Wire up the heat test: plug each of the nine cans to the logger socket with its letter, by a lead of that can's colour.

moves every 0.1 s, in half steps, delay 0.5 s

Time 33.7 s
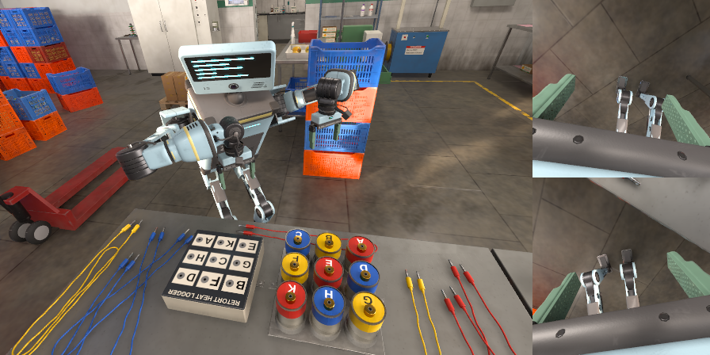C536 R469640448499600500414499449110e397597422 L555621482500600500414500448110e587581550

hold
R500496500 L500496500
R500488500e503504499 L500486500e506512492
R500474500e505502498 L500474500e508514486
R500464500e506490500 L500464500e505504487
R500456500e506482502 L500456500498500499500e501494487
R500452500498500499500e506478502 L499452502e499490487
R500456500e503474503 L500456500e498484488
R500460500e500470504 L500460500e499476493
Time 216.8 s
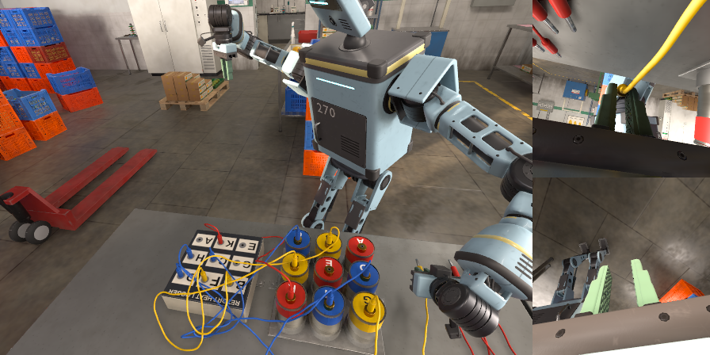C536 R460565525500600500443500582026e476546592 L600649359515562577402500519012e643578362

L408444508469506507500e459492483
L404448508467506508500
L397456508466506510500
L395464509465506512500
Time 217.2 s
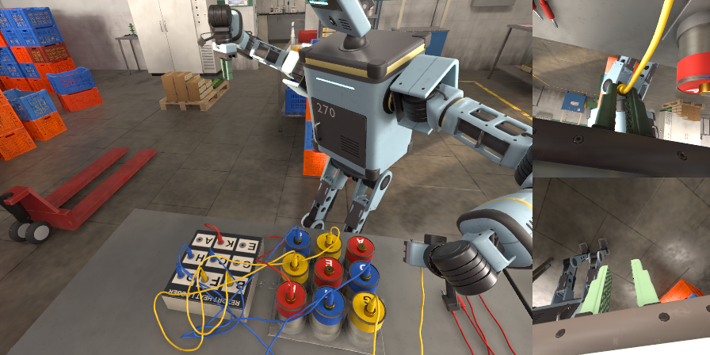C536 R460565525500600500442499582026e476546592 L590628360515571568402500521012e644572362

L393470508465506512500
L391472507465506512500
L389478508465506512500
L387484508464506513500
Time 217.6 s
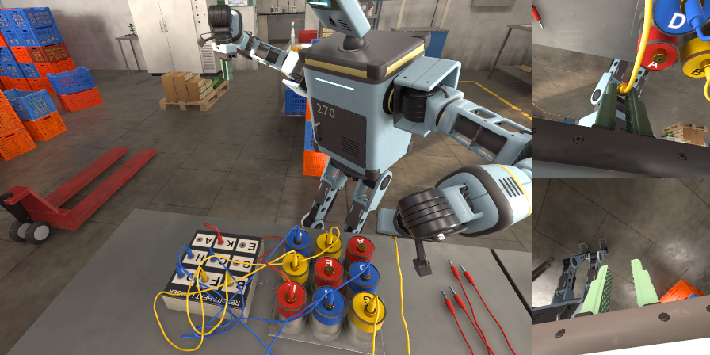C536 R459565525500600501442499582026e476546592 L570616361513586549403500525012e633571358

L387490508462506513500
L387492508462506513500
L386496509463508515500e409488517
L386500509463508515500e411488522
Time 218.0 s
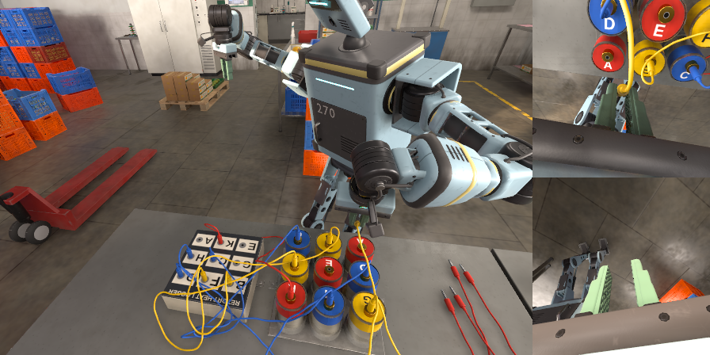C536 R460565525500600500442499582026e476546592 L546610363508597525405500530012e614571355

L387510508463506515500e413494527
L389526508465506516500
L391536507465506516500
L396548507468506515500
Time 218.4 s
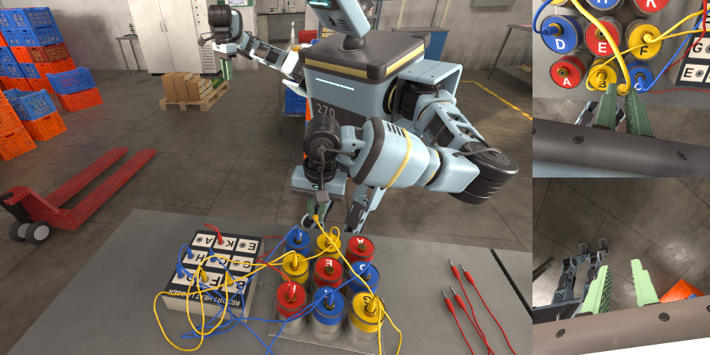C536 R459565525500600501443499582026e476546592 L522607364500600497406500534012e594570357

L402558507471506514500
L413570506473506513500
L438588503481504510500e460538535
L465600501489502506500e476542527
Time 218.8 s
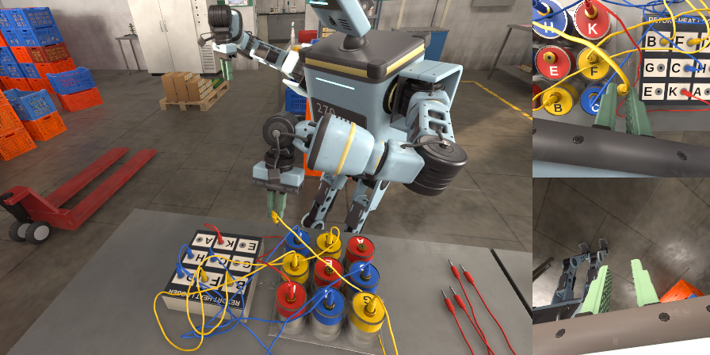C536 R459565525500600500442499582026e476546592 L497610366488595472408500539012e575570364

L486588498494502504500
L498568499
L503538499
hold
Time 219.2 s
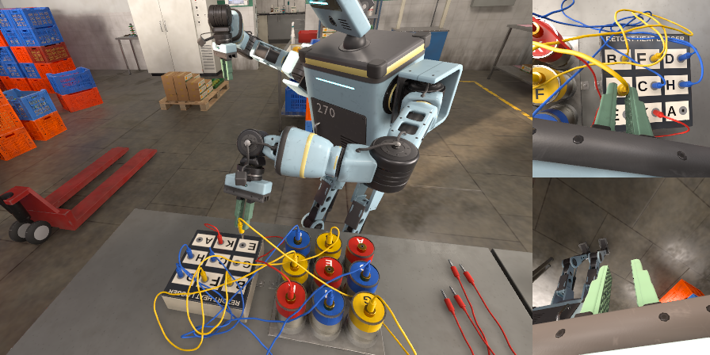C536 R459565525500600500443499582026e476546592 L477623368478586453409500542012e562577373

hold
hold
hold
L500504500
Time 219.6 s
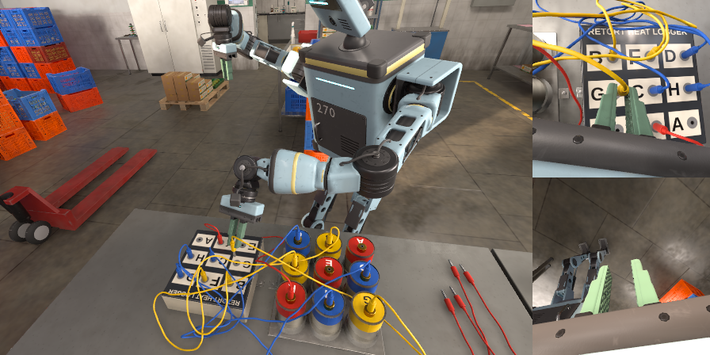C536 R460565525500600500442499582026e476546592 L474639368476583450410500543012e561584376

L501512498
L502518496498500499500
L501518498
L500514500
L500510500
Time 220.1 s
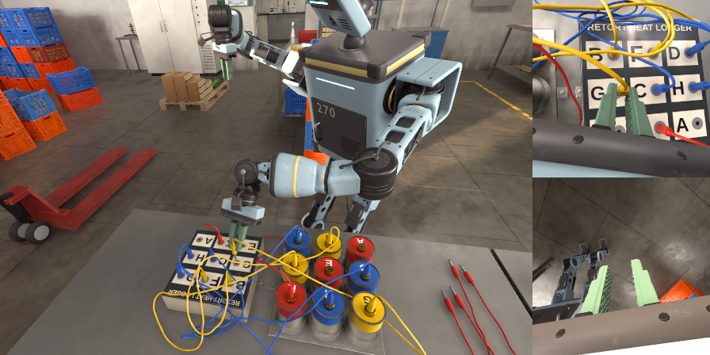C536 R459565525500600500443500582026e476546592 L474640367476583450410500543012e561584376

L500508500
L500506500
hold
hold
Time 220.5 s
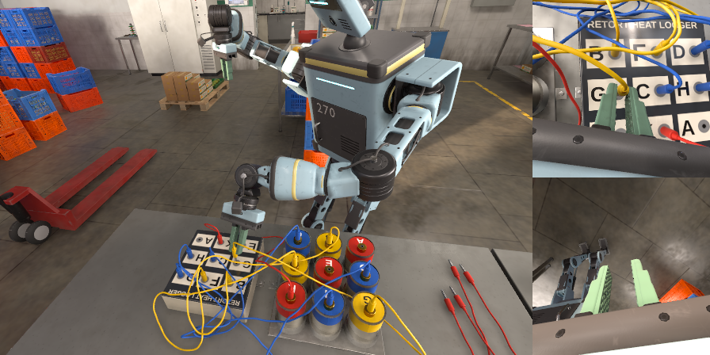C536 R459565525500600500443500582026e476546592 L474644367476583450410500543012e561586377

hold
hold
L500504500
L500508500
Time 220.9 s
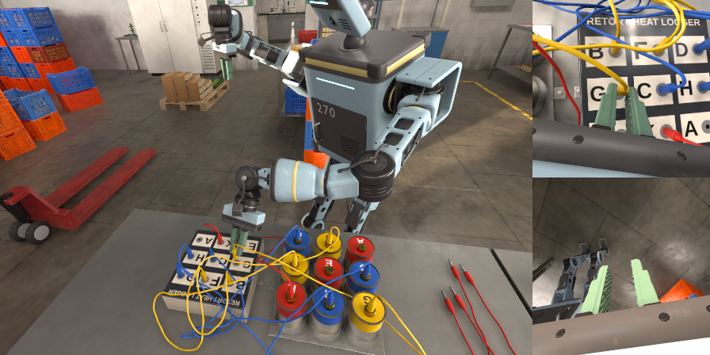C536 R460565525500600500443500582026e476546592 L474645367476583450410500543012e561586377

L500512500
L498510499
L498510499
L500512500
L500516500
L498516499
L498514499
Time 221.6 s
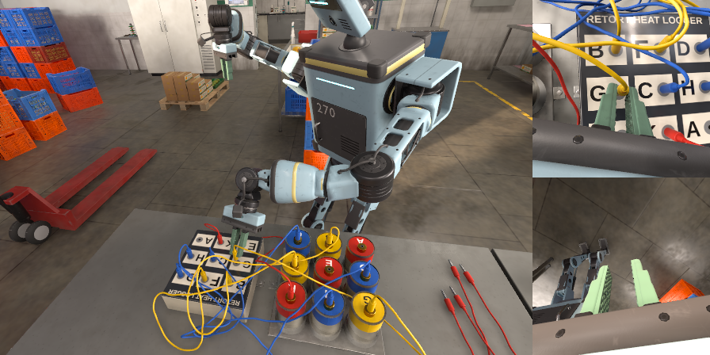C536 R460565525500600500442500582026e476546592 L474647367476583450410500543012e561587377

L498516499
L500520500
L500522500
L500522500
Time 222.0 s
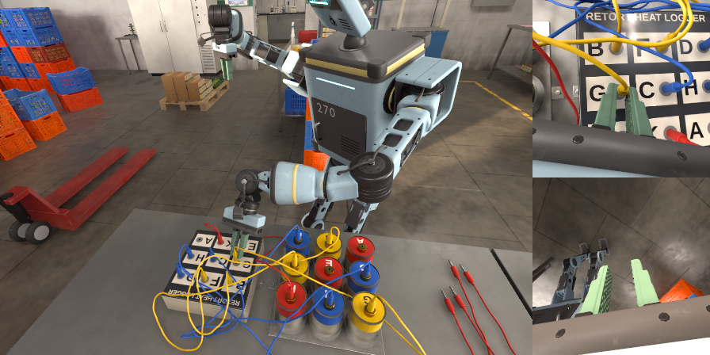C536 R460565525500600500442500582026e476546592 L474648367476583449410500543012e561588378

L500520500
L500520500
L500520500
L500524500
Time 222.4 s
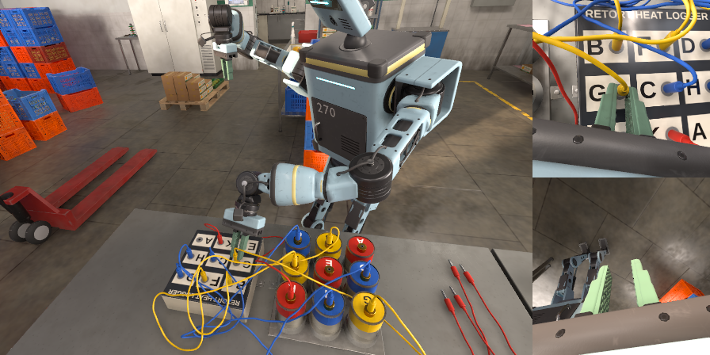C536 R460565525500600500442500582026e476546592 L474650367476583449410500543012e561589378

L500528500
L500532500
L500534500
hold
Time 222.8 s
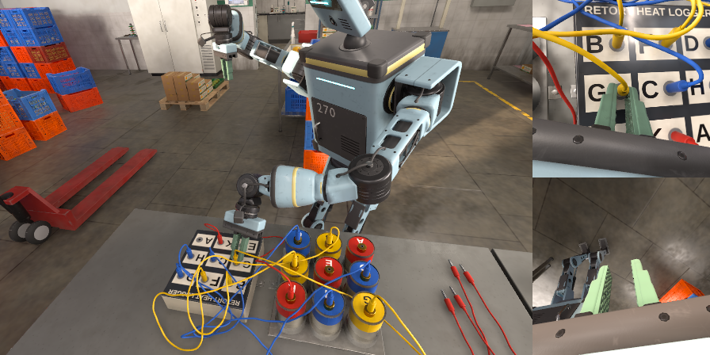C536 R460565525500600500442500582026e476546592 L474651367476582449410500543012e561590379

hold
hold
L500524500
L500514500
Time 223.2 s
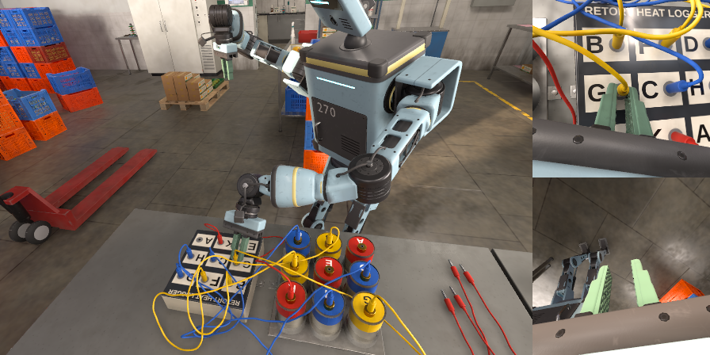C536 R460565525500600500442500582026e476546592 L474651367475582448410500543012e561590379

L500512500
L500510500505500498514
hold
hold
hold
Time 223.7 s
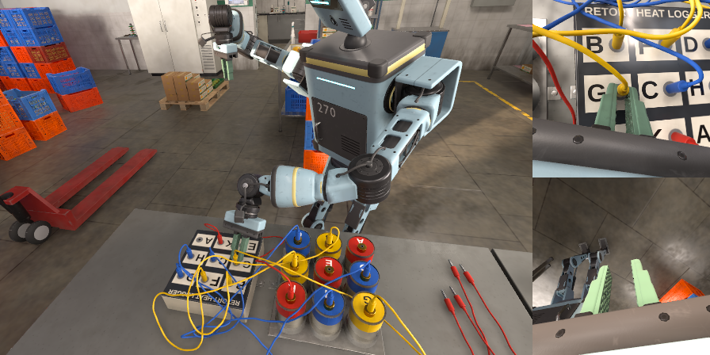C536 R460565525500600500442500582026e476546592 L474651367475582448410500543012e561590379

L502496505
L511474522
L519446538
L523420540
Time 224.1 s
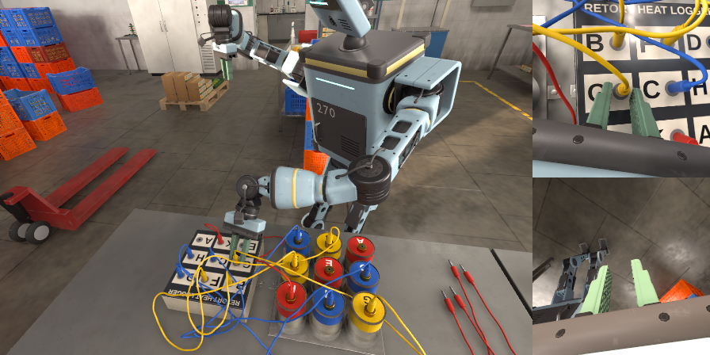C536 R459565525500600500443500582026e476546592 L474653367476583449410501543026e561591379

L525408530e510456476
L534406512506498496500e518450471
L548412494512496492500e531456465
L568426480519494490500e549464460
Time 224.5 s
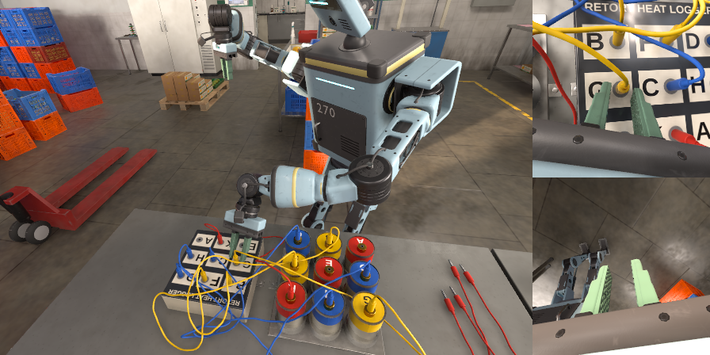C536 R459565525500600500443500582026e476546592 L476648370476583450410500543026e562589377

L586446475524492488500
L596458472527490487500
L602470473527490487500
L606484472529490488500
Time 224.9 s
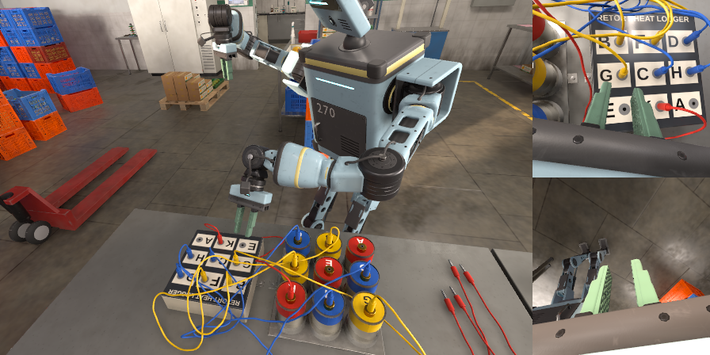C536 R459565525500600500442500582026e476546592 L482629375477585452410500543026e566579371

L607494470531490487500
L607500470531490487500e594494476
L608502473531490487500e596492481
L608502473531490489500
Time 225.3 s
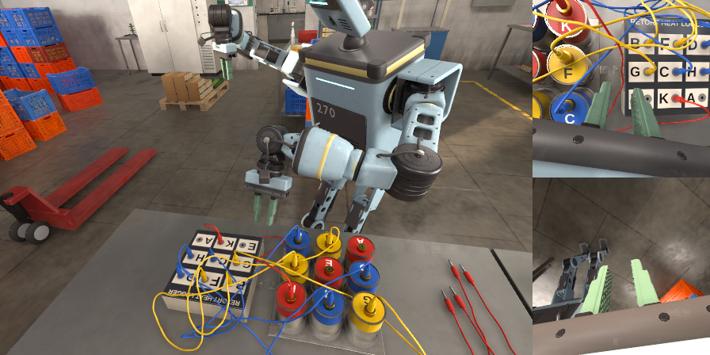C536 R460565525500600500442500582026e476546592 L500617370486593467407500537026e581575362

L606502474532490489500
L604500473532490491500
L604500473532490491500
L606500474532490491500
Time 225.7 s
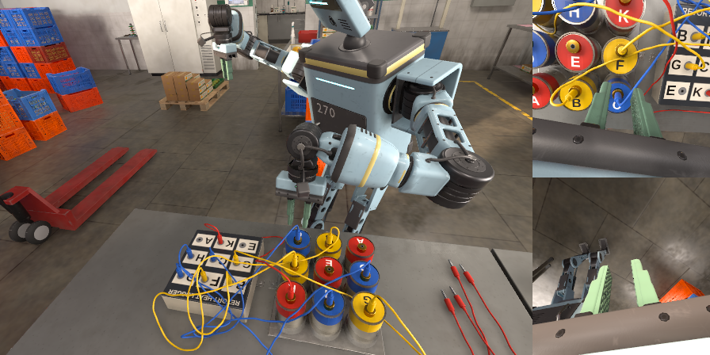C536 R460565525500600500443500582026e476546592 L523615364496599487405500530026e602574356

L604500473532490491500
L604502473532490491500
L601508474531490493500
L596524477528490494500
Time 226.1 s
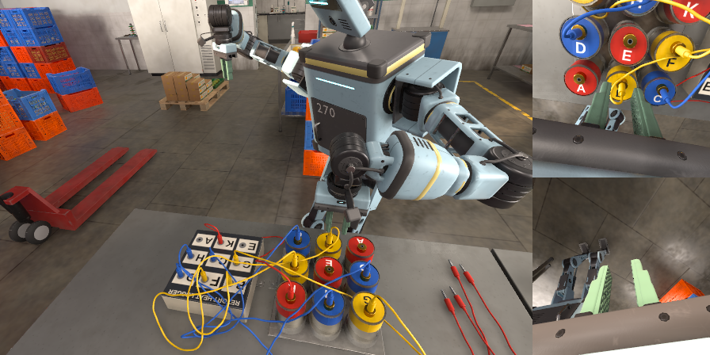C536 R459565525500600500442500582026e476546592 L546616359503599511403500523026e623573356

L591542479528492494500
L582558479526492495500
L575568481523492496500
L572572482522492498500
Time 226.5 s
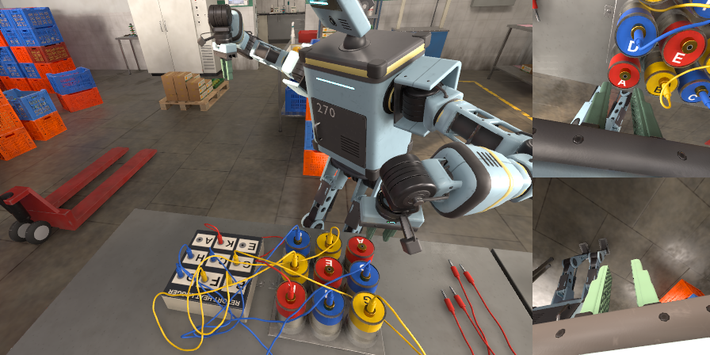C536 R460565525500600500443500582026e476546592 L569616354506594534401501516026e640570360

L574572483522494498500
L574572483522494498500
L572572482522492498500
L572572482522492498500
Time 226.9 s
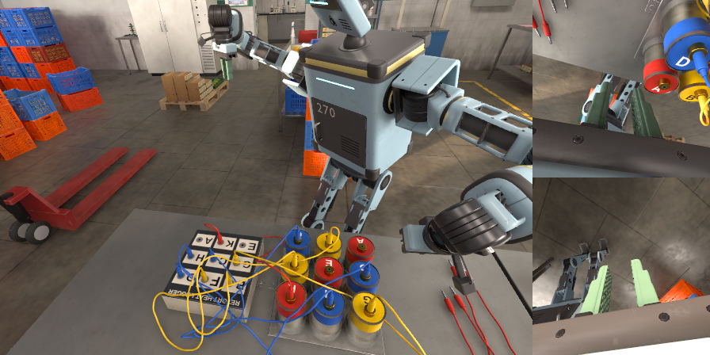C536 R460565525500600500443500582026e476546592 L588625349506585552400501509026e648570363

L572572482520494498500
L568568482516496498500e462544493
L564566481512496498500
L554556483506498500500
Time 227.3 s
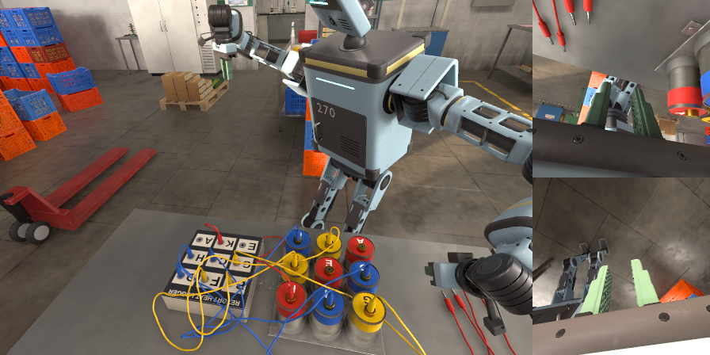C536 R460565525500600500442500582026e476546592 L604641345503575566400501504026e648574363

L544544488504500500500
L527526492
hold
L500502500498500499500
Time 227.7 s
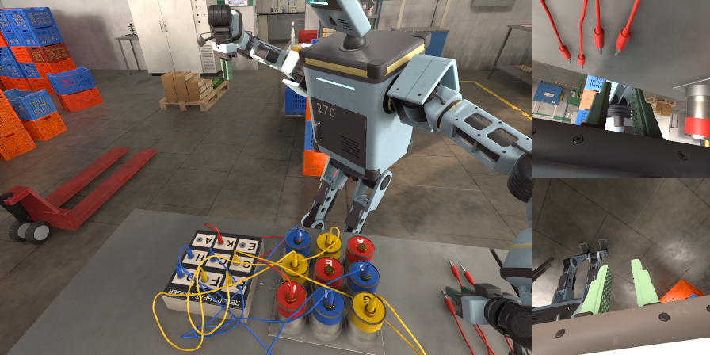C536 R460565525500600500442500582026e476546592 L619656341501564577400501500026e640584362

hold
L500500500
L500500500500500500496
L498510510497500501500
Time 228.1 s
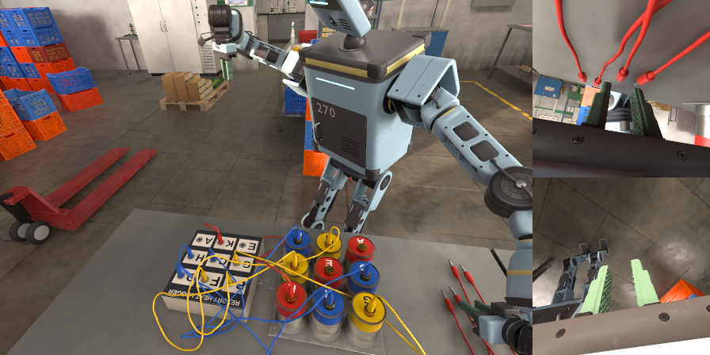C536 R459565525500600500443500582026e476546592 L627664339500562578400501499026e634591362

L497520523495498502500
L499522528
L500518526
L499514517
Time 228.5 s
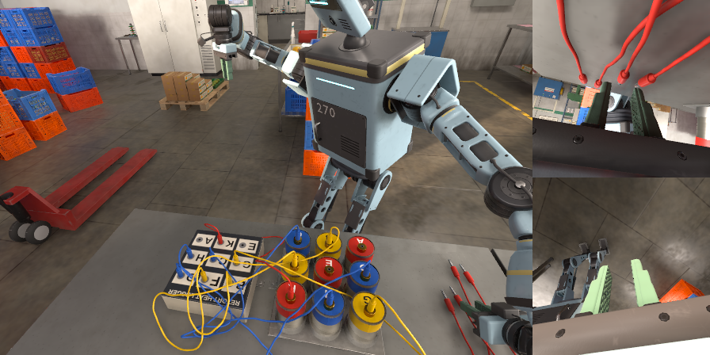C536 R460565525500600500443500582026e476546592 L627664339500562578400501499026e634590362

L500510506
L500510500
L498510499
L500508500
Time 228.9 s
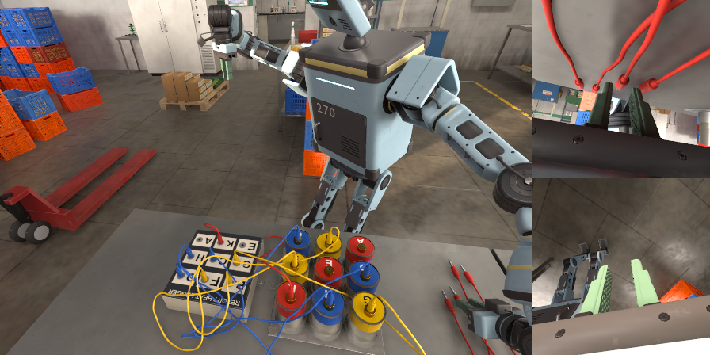C536 R460565525500600500442500582026e476546592 L627667344499564577400500499022e640588364

hold
hold
hold
L500504500500500500478
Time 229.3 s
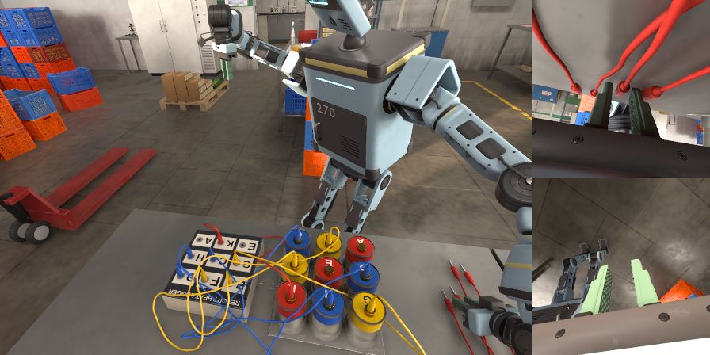C536 R459565525500600500442500582026e476546592 L627670345499564577400500498022e640589364

L496496500497502501500
L485472500491504501500
L471442503483504499500
L456428506474506500500
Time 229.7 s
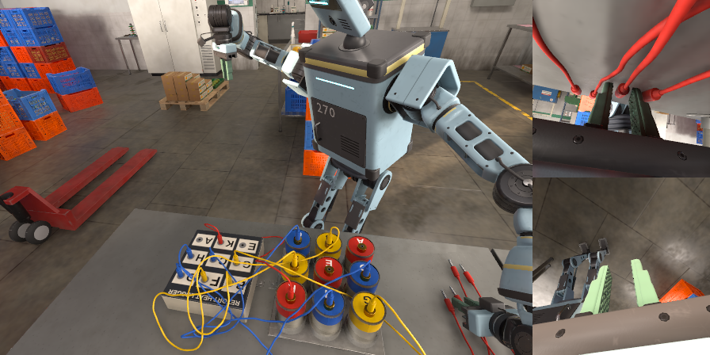C536 R459565525500600500443500582026e476546592 L627670345499564577400500498022e640589364

L443426507469508502500
L433426505466510503500
L429426505464512503500
L429426505462512502500
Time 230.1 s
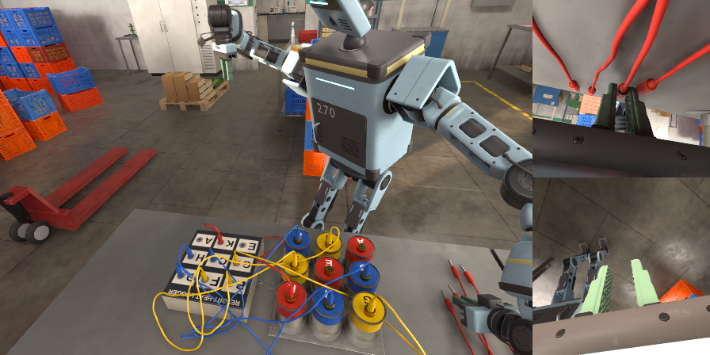C536 R460565525500600500442499582026e476546592 L623664345501569573400500501012e646582364

L428426507464510505500
L426426506463510506500
L427426505463512506500
L428426503463512506500
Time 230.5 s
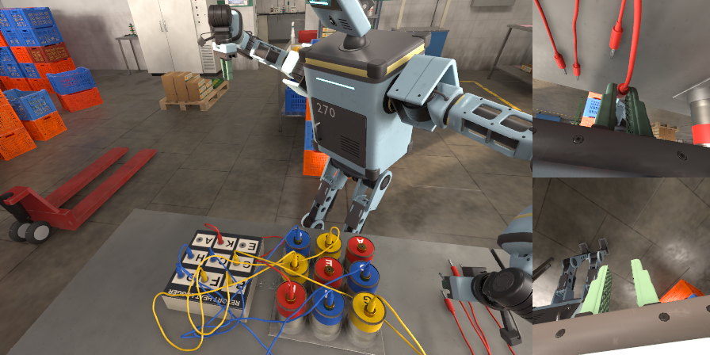C536 R459565525500600500443499582026e476546592 L610648346504585553400500508012e655567367

L425426504465512507500
L424426506464512509500
L422426505461512510500
L416432505459512511500
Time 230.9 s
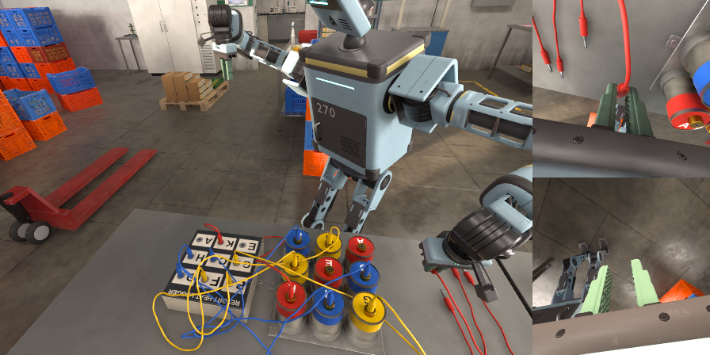C536 R460565525500600500443499582026e476546592 L594632347504596526401500516012e658563368

L410442504458512513500e442520472
L401460505455514514500
L392478505450516516500
L391502507449516520500
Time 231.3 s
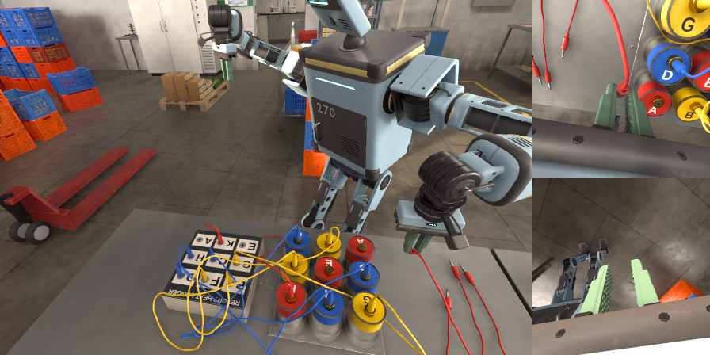C536 R460565525500600500442499582026e476546592 L577616348499600498403500525012e653565365

L397522508452514522500
L420550506465512518500
L446576506476508512500
L473578502487504505500
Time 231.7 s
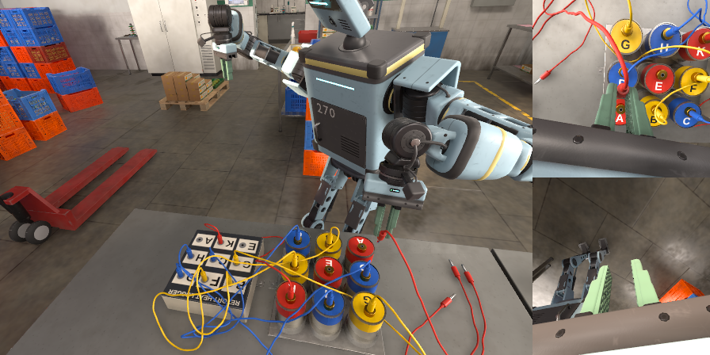C536 R460565525500600500442499582026e476546592 L556607349487593465406500535012e638571359

L491564501
L500538500
hold
hold
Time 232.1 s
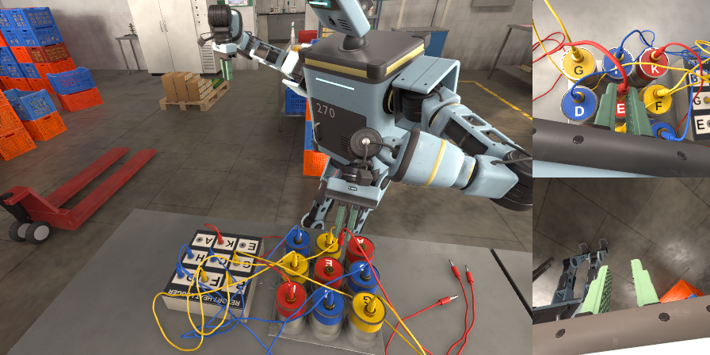C536 R459565525500600500442500582026e476546592 L538616351473578443410500543012e626580358

L501500498500500500500
hold
hold
L500504500
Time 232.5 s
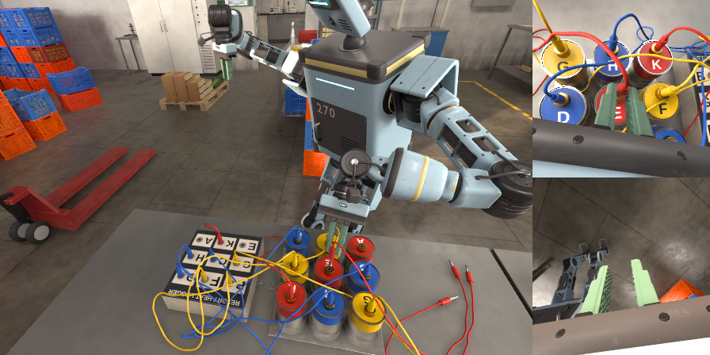C536 R460565525500600500442500582026e476546592 L537625351472576442410500543012e625584358

L499512497
L498516495
L498516495
L498512499
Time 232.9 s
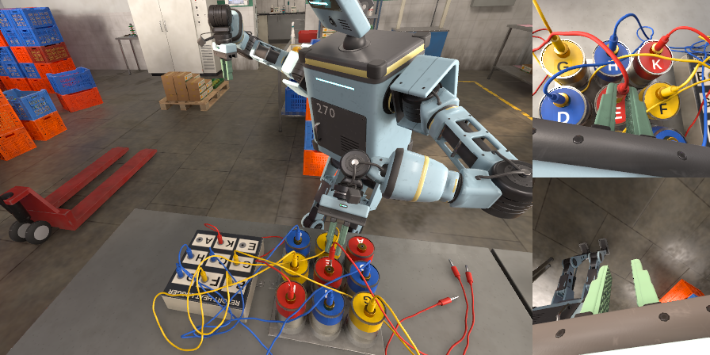C536 R459565525500600500443500582026e476546592 L537625351472576442410500543012e625584358

L500510500
L500508500
hold
L500504500
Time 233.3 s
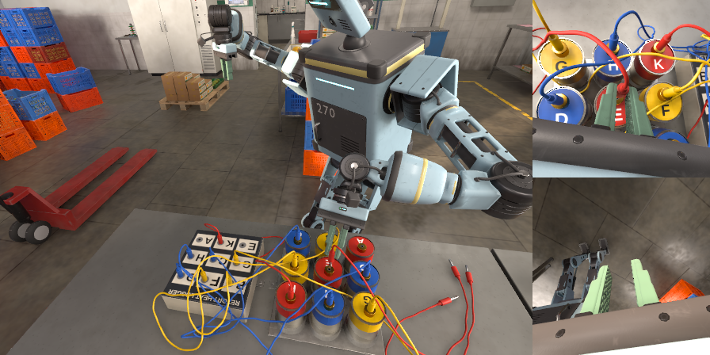C536 R459565525500600500443500582026e476546592 L537628350472576442410500543012e625585359

hold
hold
hold
L500504500
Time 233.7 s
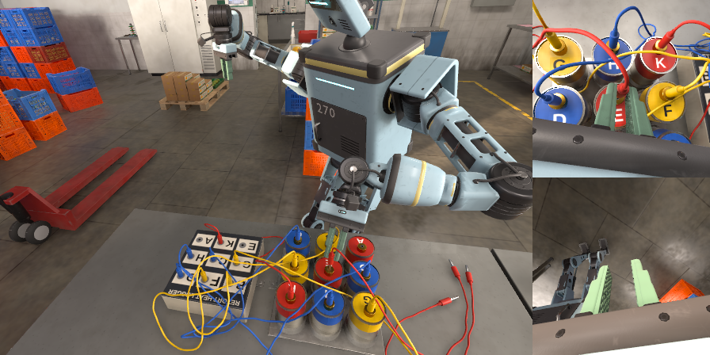C536 R460565525500600500443500582026e476546592 L537629350472576442410500543012e625586359

L498510499
L498512499
L500512500
L500512500
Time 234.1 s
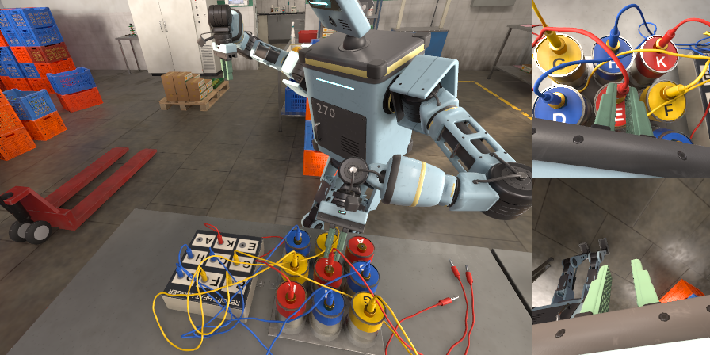C536 R460565525500600500443500582026e476546592 L537629350472577442410500543012e625586359

L500514500
L499516497502500501500
L499516497
L498514499
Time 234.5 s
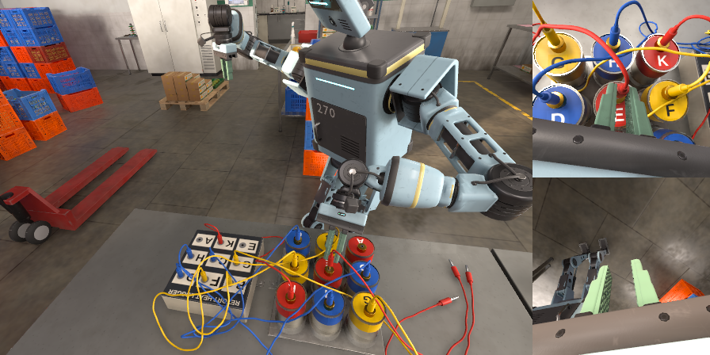C536 R460565525500600500442500582026e476546592 L537631350472576442410500543012e625586359

L498518499
L498520499
L499524497
L499526497
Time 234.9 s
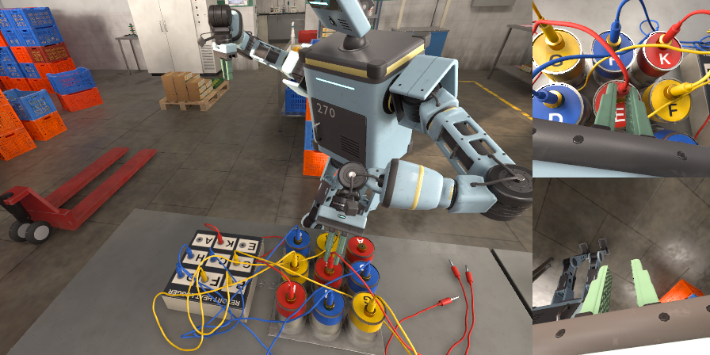C536 R460565525500600500442500582026e476546592 L537633350472576442410500543012e625587359

L499522497
L499520497501500498500
L499520497
L499522497
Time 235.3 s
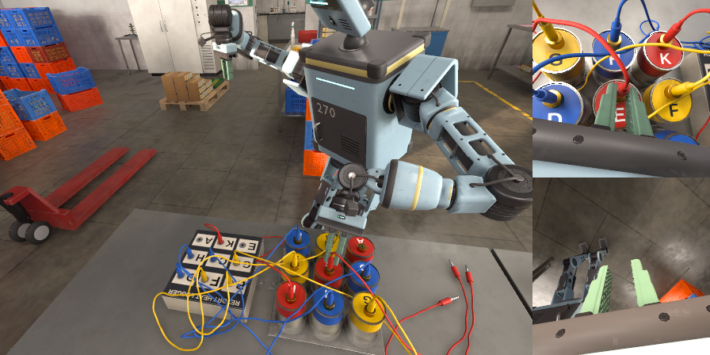C536 R460565525500600500442500582026e476546592 L537634350472576441410500543012e625588359

L499524497
L499528497
L499530497
hold
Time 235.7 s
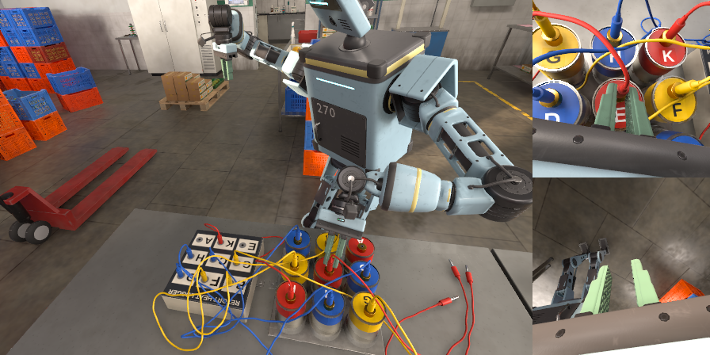C536 R460565525500600500443500582026e476546592 L537636350472576441410500543012e625589360

hold
L501520498
L501512498
L499510497
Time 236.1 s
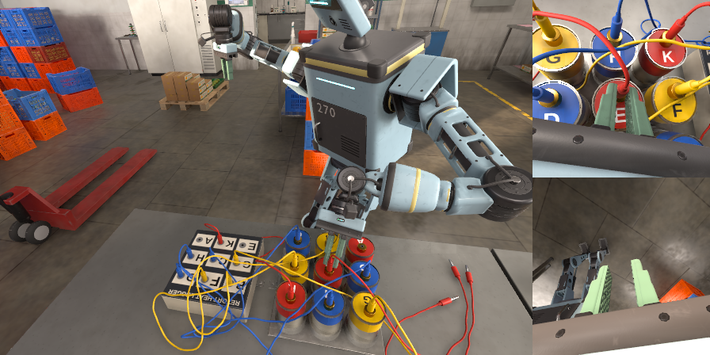C536 R460565526500600500442500582026e476546592 L537636350472575440410500543012e625589360

L499508497503500497514
L499508497503500499500
hold
hold
L503494503
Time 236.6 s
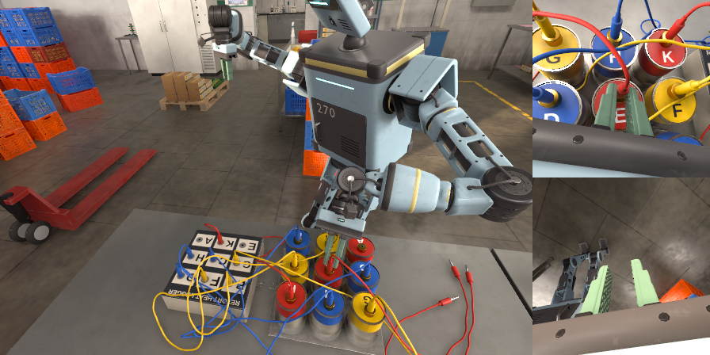C536 R459565525500600500443500582026e476546592 L537636350472575440410500543012e625589360

L512472522
L521446539
L526424541503500499500
L534416533509498495500
